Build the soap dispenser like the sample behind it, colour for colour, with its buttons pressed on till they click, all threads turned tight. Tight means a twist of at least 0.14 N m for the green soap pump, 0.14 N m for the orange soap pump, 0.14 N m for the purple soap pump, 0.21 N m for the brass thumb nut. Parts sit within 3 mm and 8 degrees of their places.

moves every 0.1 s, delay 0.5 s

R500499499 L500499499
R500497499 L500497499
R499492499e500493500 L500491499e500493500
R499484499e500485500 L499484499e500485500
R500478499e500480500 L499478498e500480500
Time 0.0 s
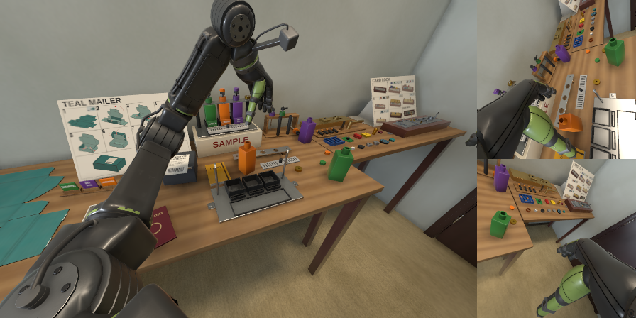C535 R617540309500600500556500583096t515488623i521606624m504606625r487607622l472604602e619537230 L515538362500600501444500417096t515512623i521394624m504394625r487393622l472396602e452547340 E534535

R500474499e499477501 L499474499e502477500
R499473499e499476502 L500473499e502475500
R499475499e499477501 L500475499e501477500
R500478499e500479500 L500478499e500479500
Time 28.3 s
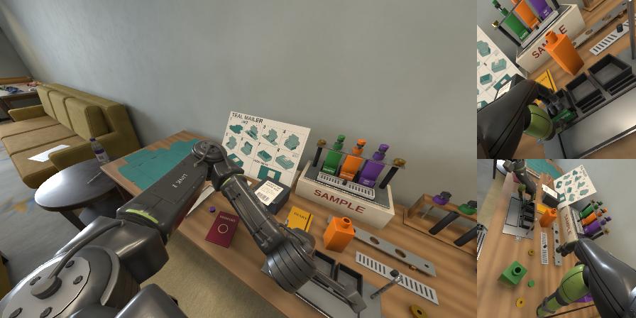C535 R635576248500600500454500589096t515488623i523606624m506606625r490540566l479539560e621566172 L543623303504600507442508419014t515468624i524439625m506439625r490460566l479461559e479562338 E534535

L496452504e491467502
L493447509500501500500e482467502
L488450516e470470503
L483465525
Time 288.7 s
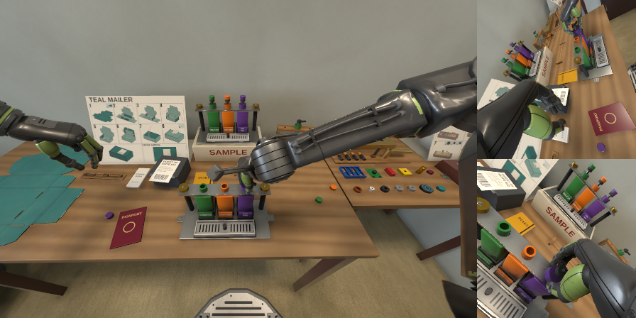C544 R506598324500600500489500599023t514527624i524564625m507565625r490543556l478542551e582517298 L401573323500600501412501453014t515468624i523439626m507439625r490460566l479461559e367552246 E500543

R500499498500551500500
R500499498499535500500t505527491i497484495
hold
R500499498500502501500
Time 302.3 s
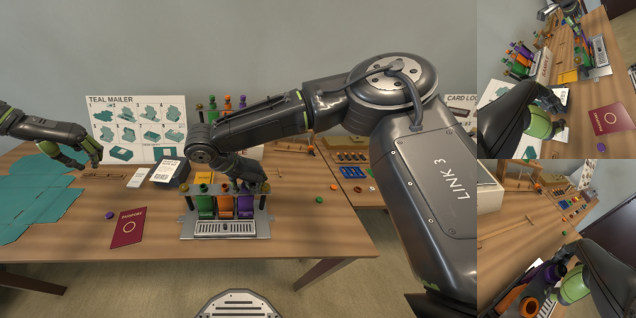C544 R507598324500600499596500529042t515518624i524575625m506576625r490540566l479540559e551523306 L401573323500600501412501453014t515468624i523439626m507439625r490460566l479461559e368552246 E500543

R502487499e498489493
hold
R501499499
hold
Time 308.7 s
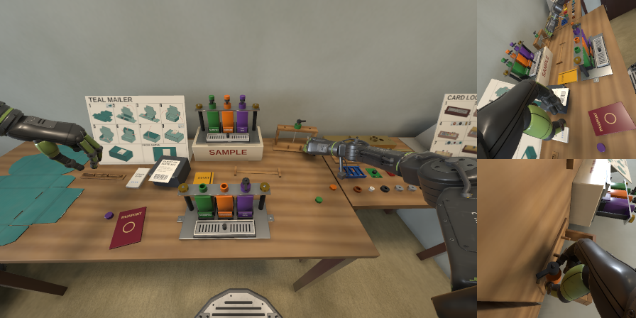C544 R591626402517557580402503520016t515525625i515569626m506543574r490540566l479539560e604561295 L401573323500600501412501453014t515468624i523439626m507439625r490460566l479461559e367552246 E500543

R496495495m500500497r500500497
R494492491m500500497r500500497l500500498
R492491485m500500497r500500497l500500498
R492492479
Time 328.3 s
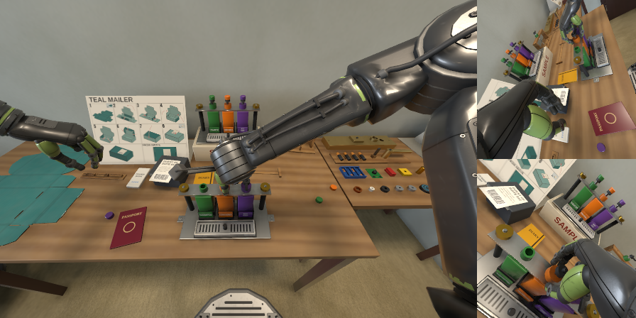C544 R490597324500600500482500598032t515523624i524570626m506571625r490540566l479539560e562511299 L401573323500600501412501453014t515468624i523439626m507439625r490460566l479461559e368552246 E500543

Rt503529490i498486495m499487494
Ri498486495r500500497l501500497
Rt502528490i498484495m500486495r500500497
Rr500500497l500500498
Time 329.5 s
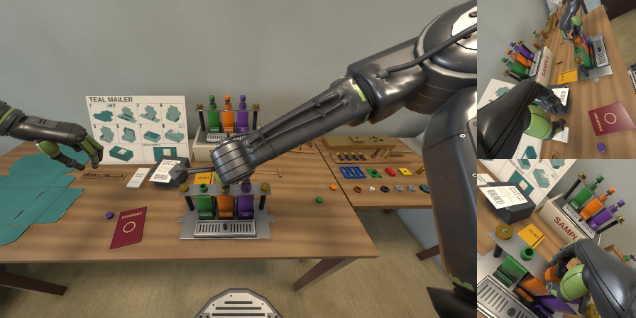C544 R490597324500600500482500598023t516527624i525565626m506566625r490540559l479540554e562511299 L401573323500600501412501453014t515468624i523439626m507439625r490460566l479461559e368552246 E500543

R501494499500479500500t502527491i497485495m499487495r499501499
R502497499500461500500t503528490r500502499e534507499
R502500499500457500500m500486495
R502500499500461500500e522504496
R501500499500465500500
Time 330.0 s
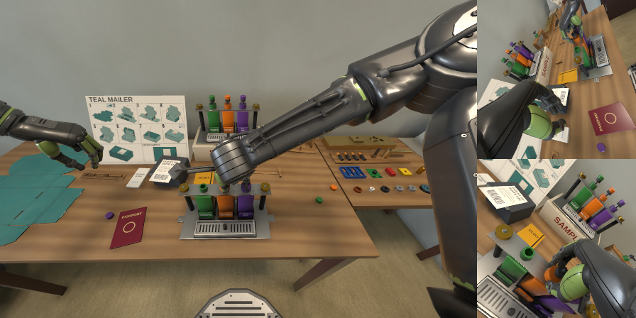C544 R490597324500600500482500598024t516527624i524565626m507566625r490541557l478541551e562511298 L401573323500600501412501453014t515468624i523439626m507439625r490460566l479461559e368552246 E500543

R501499500500468501500
R501499500500470501500e519528509
R501499499500471501500e521546515
R501499499500468500500e517560518
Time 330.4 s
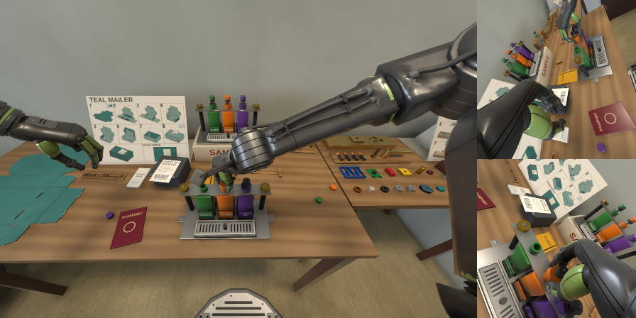C544 R490596324501600500440500580023t515527624i524565625m506566625r490543556l478542551e574513298 L401573323500600501412501453014t515468624i523439626m507439625r490460566l479461559e367552246 E500543

R501499500501464500500e507565517
R502500500501460500500e493556515
R502500499500455499500
R501499499500455500500
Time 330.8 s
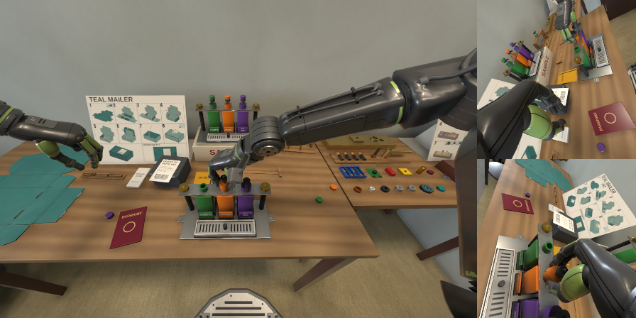C544 R490595325500600501409500542023t515527624i524565625m507566626r490543556l478542551e582519299 L401573323500600501412501453014t515468624i523439626m507439625r490460566l479461559e368552246 E500543

R500499499501471501500
R501499499501489500500
R502501499
R501503499
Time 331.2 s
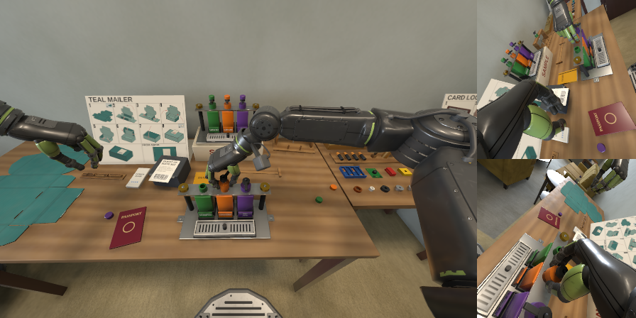C544 R490596325500600501400500491023t515527624i524565625m507566626r490543556l478542551e585544306 L401573323500600501412501453014t515468624i523439626m507439625r490460566l479461559e367552246 E500543

R501504499
R501503499
hold
R501499499500503500500
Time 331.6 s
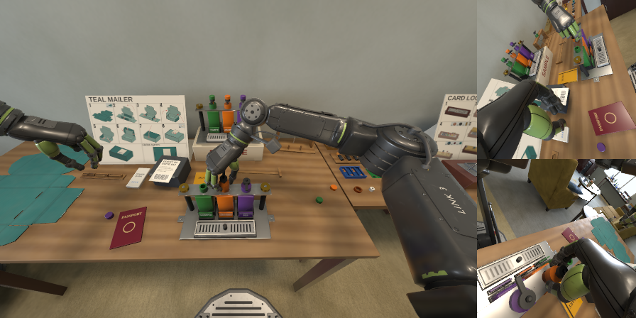C544 R490596324500600501413500450023t515527624i524565625m507566626r490543556l478542551e578551309 L401573323500600501412501453014t515468624i523439626m507439625r490460566l479461559e368552246 E500543

R501499500500521500500
R501499500501539500500e526481490
R501499499501543501500
R501499499500540501500
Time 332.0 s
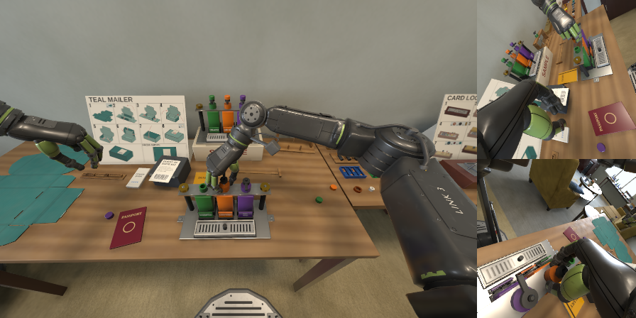C544 R490597324500600501414501449023t515527624i524565625m507566626r490543556l478542551e577552309 L401573323500600501412501453014t515468624i523439626m507439625r490460566l479461559e367552246 E500543

R501499499500538500500
R501499499500537500500
R501499499500536500500
R501499499499537500500e489487501
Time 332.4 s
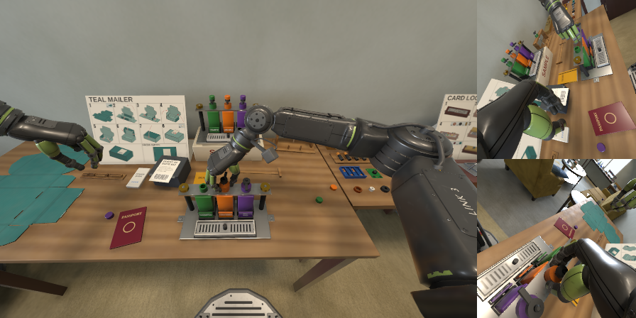C544 R490597324501600501403501477023t515527624i524565625m507566626r490543556l478542551e583549307 L401573323500600501412501453014t515468624i523439626m507439625r490460566l479461559e367552246 E500543

R501499499500540501500m499485493
R501499499500542501500
R500499499500546500500
R500499499500549500500e455488508
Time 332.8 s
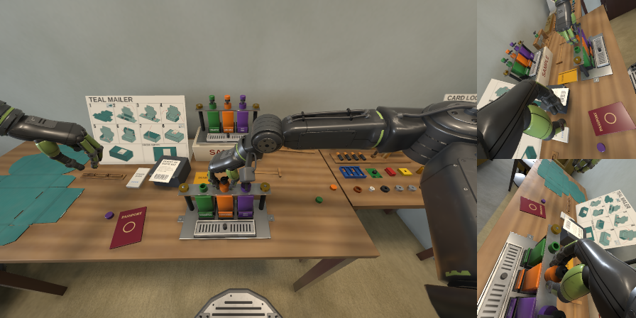C544 R490597324500600501404500528023t515527624i524565625m507566626r490543556l478542551e587537303 L401573323500600501411501453014t515468624i523439626m507439625r490460566l479461559e367552246 E500543

R500499499500550500500
R501499499500550500500
R501499499500549500500e453499503
R501499499500543500500
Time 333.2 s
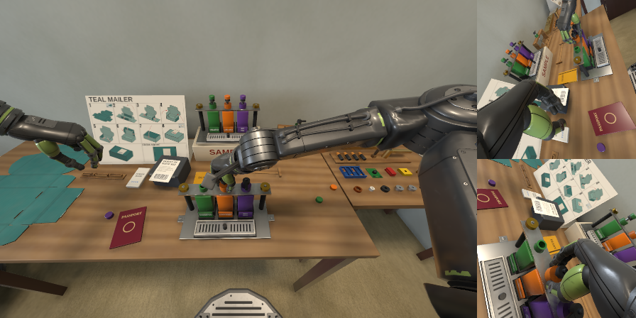C544 R490597324500600501435499576023t515527624i524565625m507566625r490543556l478542551e580532305 L401573323500600501411501453014t515468624i523439626m507439625r490460566l479461559e367552246 E500543

R501499498500525500500
Rt505528490
hold
hold
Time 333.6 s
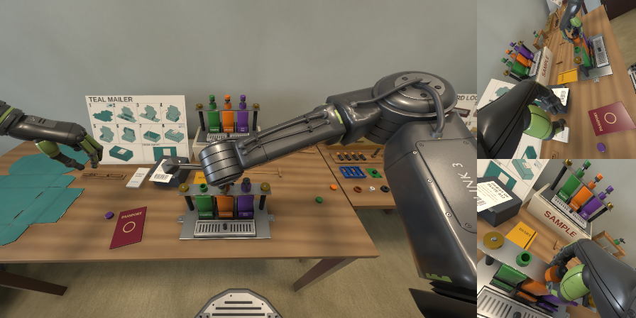C544 R490597324500600501511499599023t515527624i524565625m507566625r490543556l478542551e561529308 L401573323500600501412501453014t515468624i523439626m507439625r490460566l479461559e368552246 E500543

Rt502519494i499490497m499491496
R501497499499499500500t500505499i500498499m500498499
R501489499500494500500t499499500i500501500m500502500
R501480499500486500500t499496500i499503500m500503500
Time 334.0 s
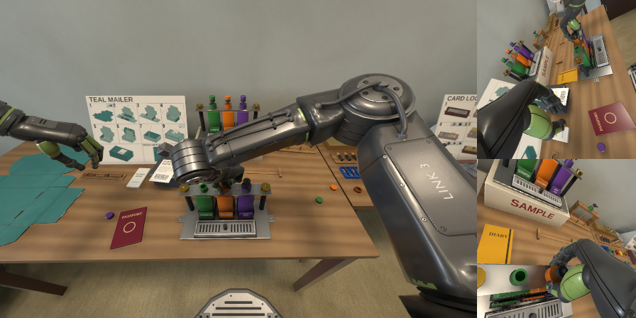C544 R490598324500600501550499587023t515527624i524565625m507566625r490543556l478542551e551530308 L401574323500600501412501453014t515468624i523439626m507439625r490460566l479461559e368552246 E500543

R502474499500472500500t499494500i499506500m500506500r500499501l500500501e526485494
R502476498500459500500t499493500i500509500m500507500r500498504l501498503e539488493
R502485499500451500500i500506500r500499503l500499503e547500495
R501494500500447501500t500498500r500499506l501498505e550512496
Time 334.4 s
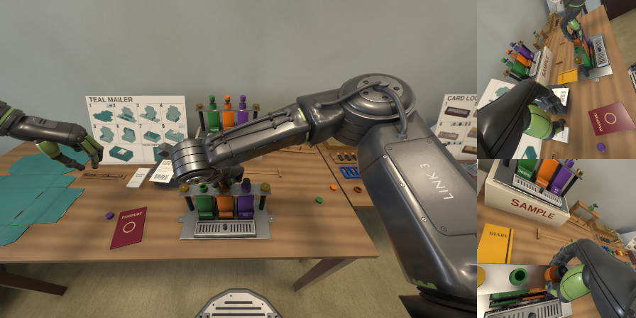C544 R490597324500600500549500587025t516526624i524566626m507567625r490543556l478542551e551530308 L401574323500600501412501453014t515468624i523439626m507439625r490460566l479461559e368552246 E500543

R501499500500447501500r500499505l500499503e547518495
R501500499500448500500m499500500r500500504l500500503e540515493
R501499499500452500500r500500502l500500502
R501499499500457501500r500500502l501499502
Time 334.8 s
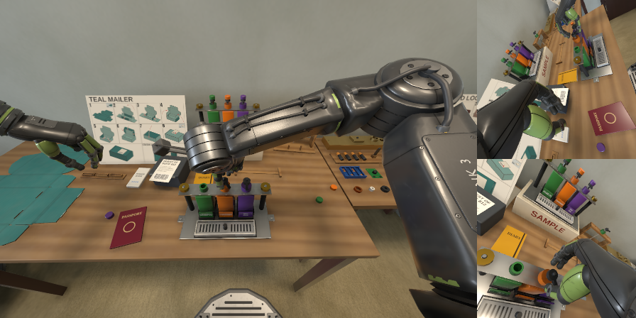C544 R490588324500600500511500599037t515520624i524572626m507573625r490542557l478541552e563524306 L401573323500600501412501453014t515468624i523439626m507439625r490460566l479461559e368552246 E500543

R501503500500460501500l501500501
R501511500500460500500l500500501
R501518500500460500500l500500501e495546510
R501521500500469501500e492546509
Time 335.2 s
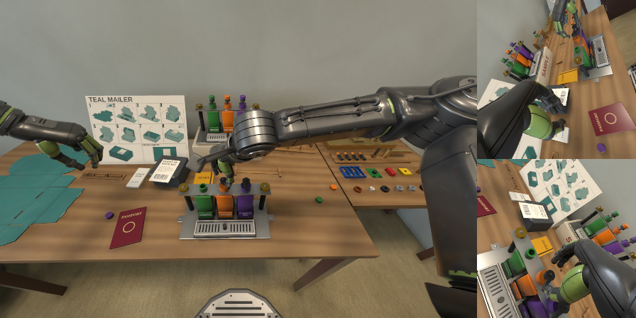C544 R490587324501600500437500577042t515518624i524575626m507575625r490541564l478540557e582530303 L401573323500600501411501453014t515468624i523439626m507439625r490460566l479461559e367552246 E500543

R501522499500479501500e492530505
R501513499501489500500
R502505498
R501499498
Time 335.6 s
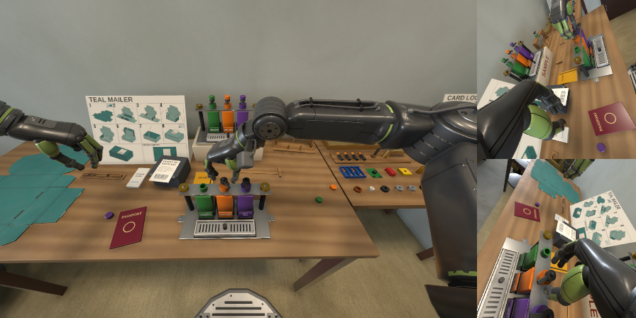C544 R490588324500600501405500533042t515518624i524575626m506575625r490541565l479539559e588540304 L401573323500600501412501453014t515468624i523439626m507439625r490460566l479461559e367552246 E500543

hold
Rt500505500i500495500m500495500
Ri500494500
Rt500505500i500494500m500495500
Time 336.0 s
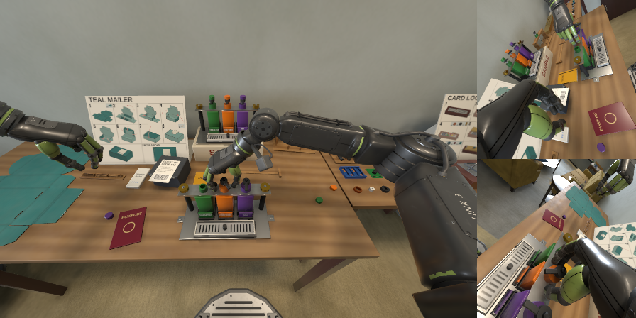C544 R490598324500600500400500491042t515518624i524575626m506575625r490541566l479539560e585554306 L401574323500600501412501453014t515468624i523439626m507439625r490460566l479461559e367552246 E500543

R501499499t500504500i500494500m500495500
Rt500504500i500494500m500495500
Rt500504500i500497500m500495500
Rt500499500i500500499m500495500
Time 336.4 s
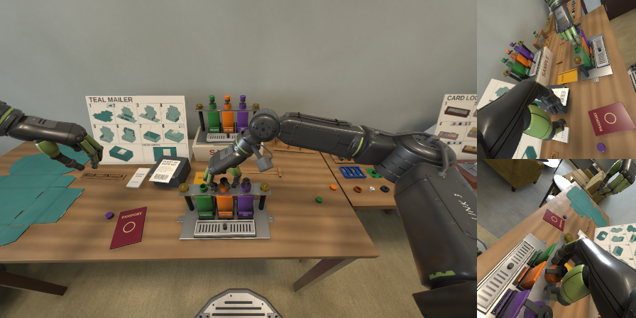C544 R490598324500600501400500491039t515519624i524574626m506574625r490541566l479539560e585554306 L401573323500600501412501453014t515468624i523439626m507439625r490460566l479461559e367552246 E500543

Rt500506499i500495499m500498499
R501500499500502500500t501517495i499490497m500494497r500500498l500500498
R502500499500515500500t502523494i498488497m500492496r500500497l501500497
R502499499500530500500t502521494
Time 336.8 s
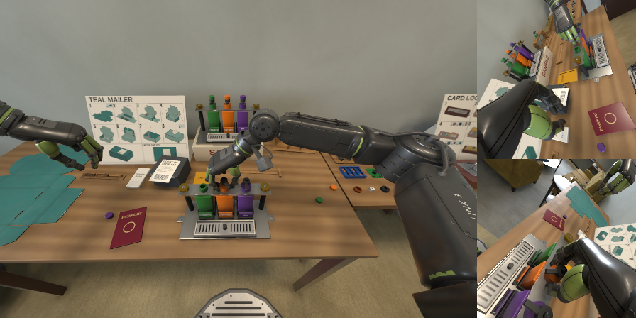C544 R490598324500600501400500491028t515524625i524567626m506567625r490541566l479539560e585554306 L401573323500600501411501453014t515468624i523439626m507439625r490460566l479461559e367552246 E500543

R502499499500537500500i498488497m500491497r500500497l501501497
R501500498500539500500t503521493i498487496m500490496r500500497e500487499
R501500498500540500500t504524492i498485495m499488495l500500498
R501500498500542500500t505527491i498484495m499486495r500500497l500500498
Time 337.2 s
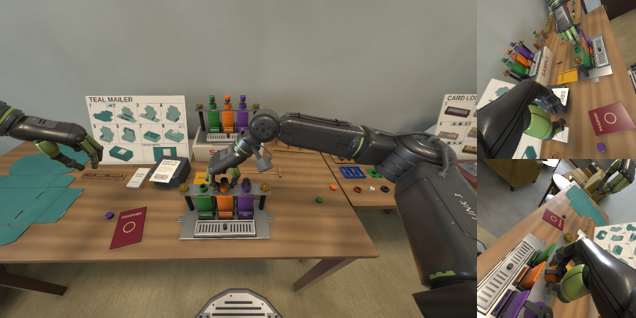C544 R490598324500600501400500495025t514525624i524565625m506565625r490541564l478539558e586554306 L401573323500600501412501453014t515468624i523439626m507439625r490460566l479461559e367552246 E500543

R501500499500546500500t505528491l500501498
R501500499500549500500r500501497l500501498
R500500498500551499500t504528490i497484495l500501498
R500500498500552499500
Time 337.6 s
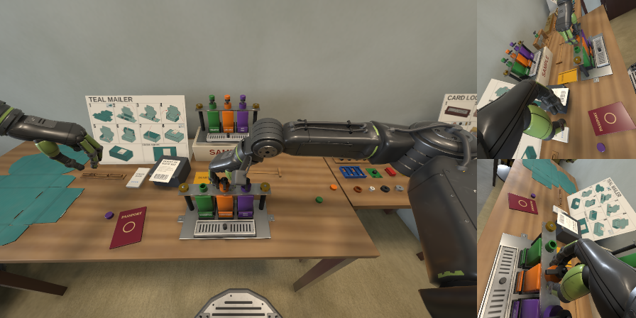C544 R490597324500600501412500548024t514526624i524565626m507566625r490541561l479540555e588548305 L401573323500600501411501453014t515468624i523439626m507439625r490460566l479461559e367552246 E500543

R500499498500552499500r499501499l500501499e447493507
R500500498499551499500e449479501
R501500498499551499500e450466494
R501499498500552500500e454479493
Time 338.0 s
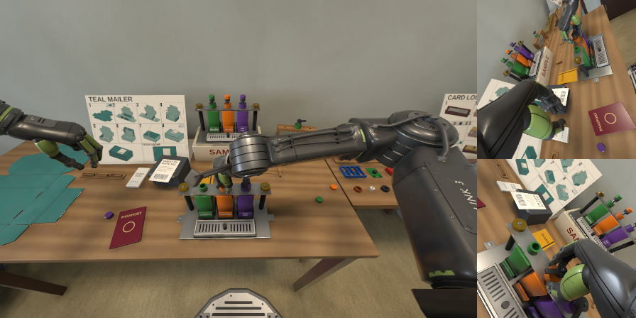C544 R490597324499600500455499590023t515526624i525565626m506565625r490541558l479540553e579544308 L401573323500600501411501453014t515468624i523439626m507439625r490460566l479461559e367552246 E500543

R500499499500551500500
R500499499499537500500
R501499498499517500500
Rt506528490m500487494r500501499
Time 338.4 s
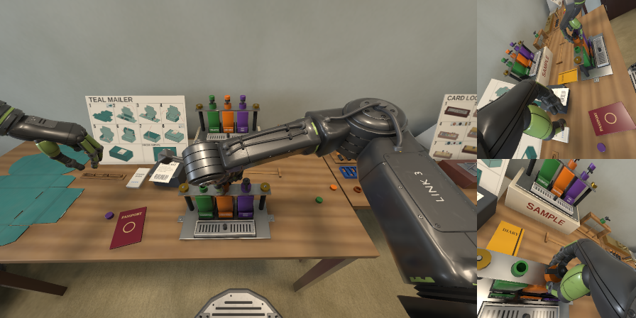C544 R490598324500600500539500592023t514526624i524565626m506565625r490542556l478542551e558540311 L401573323500600501412501453014t515468624i523439626m507439625r490460566l479461559e367552246 E500543

hold
R500499499500500500500
R500499499
Rt503520494i498488496m499491496
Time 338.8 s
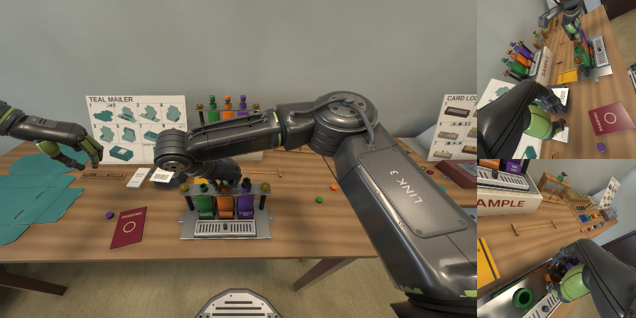C544 R490598324499600500586500552023t514527624i524565626m506565625r490542556l478542551e543537309 L401573323500600501412501453014t515468624i523439626m507439625r490460566l479461559e368552246 E500543

Rt501506499i499496499m500497499
R500497499500499500500t500499500i500501500m500501500
R500488499500493500500t500497500i500503500m500503500
R500479499500484500500t500495500i500506500m500505500r500500501e507481496
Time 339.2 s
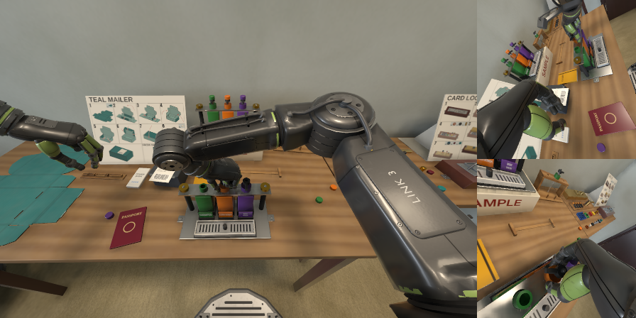C544 R490598324500600500586500550023t516526624i524565626m507565625r490543556l478542551e542537309 L401573323500600501411501453014t515468624i523439626m507439625r490460566l479461559e368552246 E500543

R501475499500470500500t500492499i499509499m500509499r500499502l500499501
R502477498500459500500t500495500i499506500m500507500r500498506l501498505e528470493
R503486499500453500500m500503500r500499504l500499504e535475493
R502495499500450500500l501498504e542495498
R501499499500449500500t500501500r500498503l501499504e546512502
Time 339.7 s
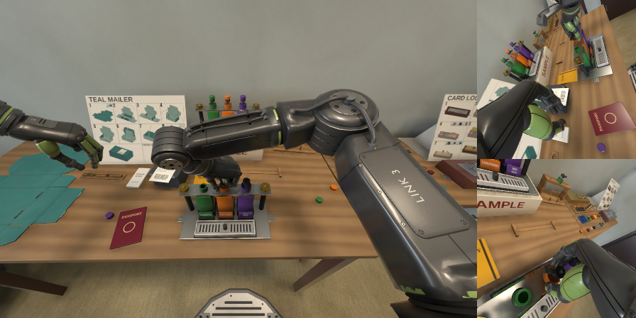C544 R490596324500600500584500554028t516524624i524568626m506568626r490543556l478542551e543536309 L401573323500600501412501453014t515468624i523439626m507439625r490460566l479461559e368552246 E500543

R501499499500449500500r500498504l501499504
R502499499500449500500l500500502
R502499499500449500500r500500502l500500501e543518494
R501499499500452500500r500501501
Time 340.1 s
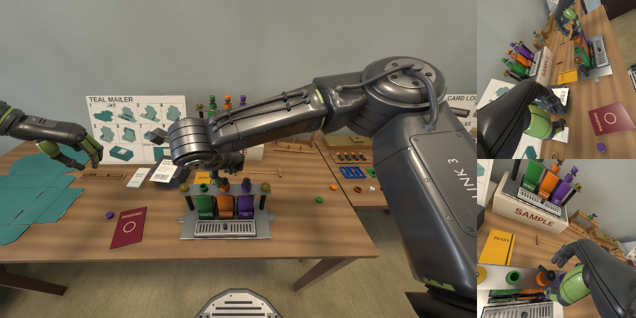C544 R490587324500600500533500595042t515518624i523576626m506575625r490541561l478540555e555524306 L401573323500600501412501453014t515468624i523439626m507439625r490460566l479461559e368552246 E500543

R501499500500455501500r500501501
R501500500499457501500
R501499500500458500500
R501499500500459500500e500515503
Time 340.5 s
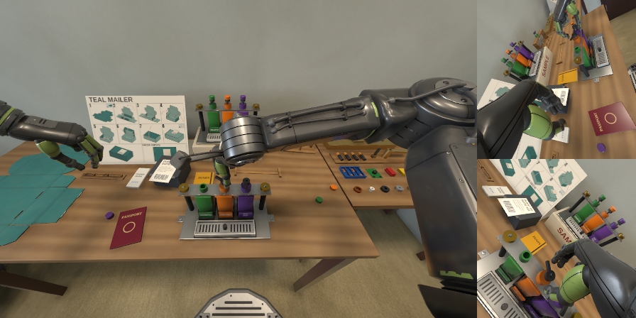C544 R490587324501600500457500590041t516519624i523575626m506575625r490539565l479539559e575531306 L401573323500600501412501453014t515468624i523439626m507439625r490460566l479461559e367552246 E500543

R501499500500459500500
R501499499500458500500
R501500499500455500500e476518511
R501500499501451500500
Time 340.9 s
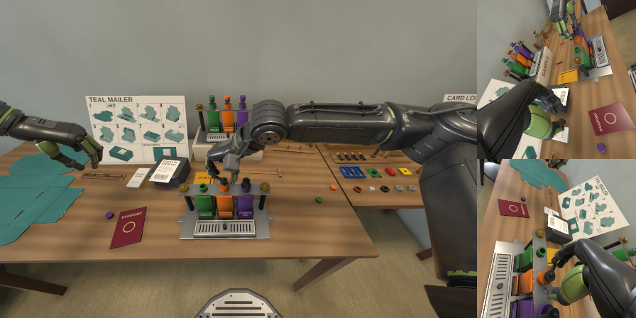C544 R490587324500600500410500543041t516519624i523575626m506575625r490540566l479539559e587539304 L401573323500600501412501453014t515468624i523439626m507439625r490460566l479461559e367552246 E500543

R501507499501450501500
R501518499500452500500
R501523499500464500500e465512507
R500522499500477500500e477508503
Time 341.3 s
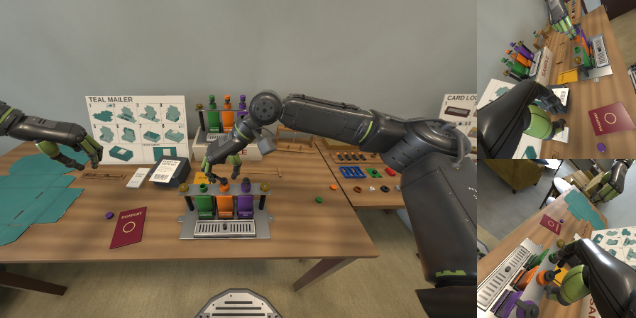C544 R490587325501600500400501490041t516519624i523575626m506575625r490540566l479539559e584547306 L401573323500600501412501453014t515468624i523439626m507439625r490460566l479461559e367552246 E500543

R502514499501488500500
hold
R501500499
hold
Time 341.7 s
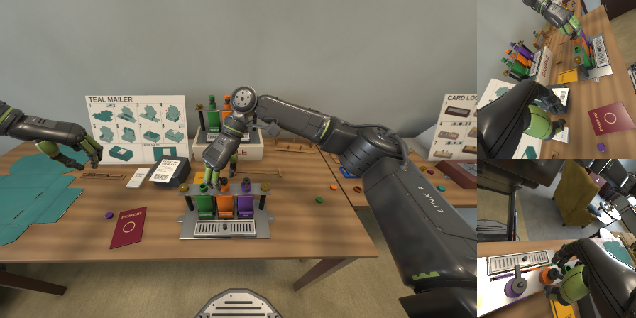C544 R490593324500600500438500422041t516519624i523575626m506575625r490540566l479539559e569554311 L401573323500600501412501453014t515468624i523439626m507439625r490460566l479461559e368552246 E500543

hold
hold
Rt499505500i500493499m500495500
hold
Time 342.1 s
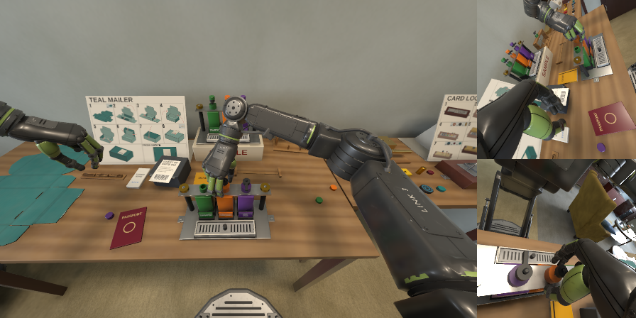C544 R490598324499600501450500413041t516519624i523575626m506575625r490540566l479539559e564557312 L401574323500600501412501453014t515468624i523439626m507439625r490460566l479461559e367552246 E500543

Ri500494500m500495500
Rt500504500i500496500m500495500
Rt500504500i500496500m500495500
Rt500504500m500495500
Rt500501500i500499500m500499500
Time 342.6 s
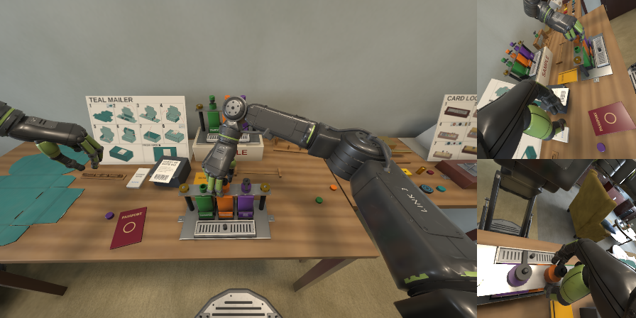C544 R490598324500600501450500413039t515520624i523574626m506574625r490540566l479539559e564557312 L401574323500600501412501453014t515468624i523439626m507439625r490460566l479461559e368552246 E500543

R502500499500504500500t501511497i499495498m500496498r500500499l500501499
R502500499500522500500t502522494i499490497m500491496r500500497l501500498
R501500499500541500500t503529490i498486496m499487495l501500497e537499494
R502499499500550500500t504527491m499487495r500500497l501500497
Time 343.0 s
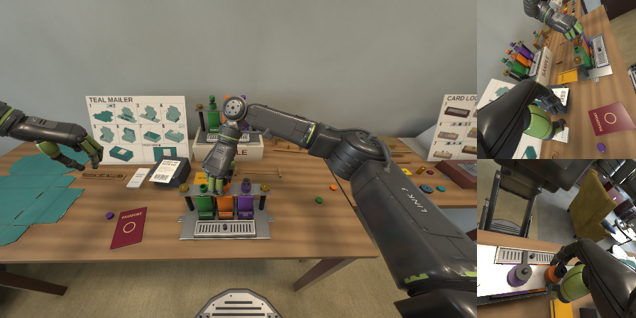C544 R490598324500600501450501413028t515524624i523568625m506567625r490540566l479539559e563557312 L401574323500600501412501453014t515468624i523439626m507439625r490460566l479461559e367552246 E500543

R502499499500551500500t504527491i498485496m499486495r500500497
R501499499500548501500r500500497l501500498e532480489
R500500498501545501500t504527490r500500497l500500498e521456489
R501500498500541500500e508443489
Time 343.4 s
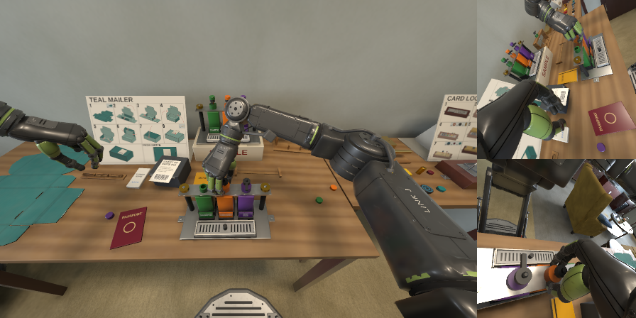C544 R490598324500600501444501417025t514526624i523566625m506566625r490540565l479539559e568558311 L401574323500600501412501453014t515468624i523439626m507439625r490460566l479461559e368552246 E500543

R502500498500537500500t505528490r500501497l500501498
R501500499500534500500
R501500499500534500500
R501500498500536500500r500501499l500501499
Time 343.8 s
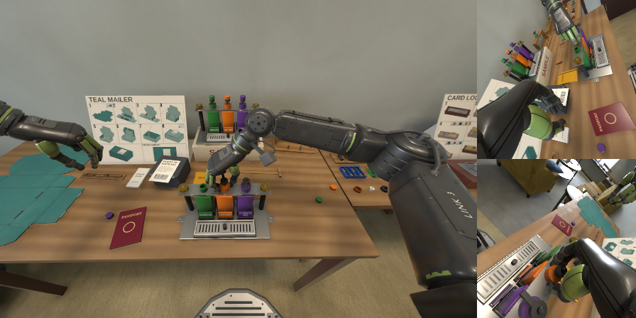C544 R490598325501600501401501484023t514527624i524566625m506565625r490540561l479539555e584552307 L401573323500600501411501453014t515468624i523439626m507439625r490460566l479461559e367552246 E500543

R501500498500538500500
R501500499500542499500
R500500499500548499500i498485495r499501499l500501499
R500500498501552499500
